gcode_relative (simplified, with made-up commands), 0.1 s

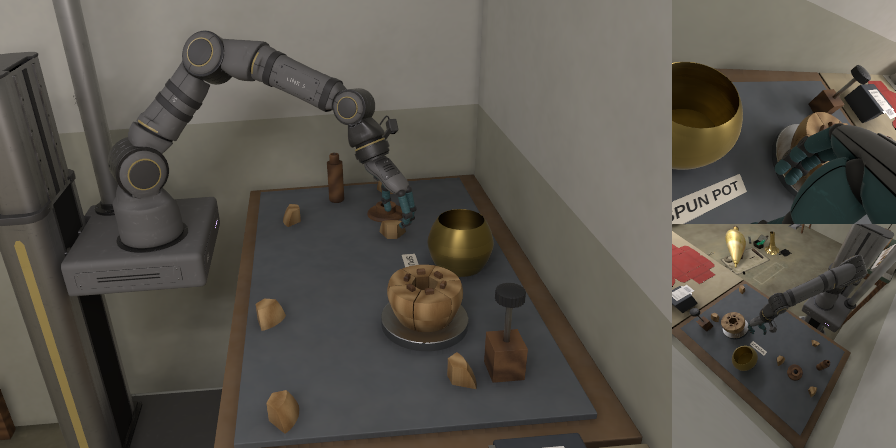R 565 -146 145, 4 17 -98, 47 -87 -13, 45, tips 13 10 105, 18 68 105, 4 68 106. Base. Camera 419 -1230 694, 2 89 -46, 100 -6 -5

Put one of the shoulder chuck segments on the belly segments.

G91 G1 X1.4 Y17.4 Z0.4 A-0.1 B0.3 C-3.7 S45.5
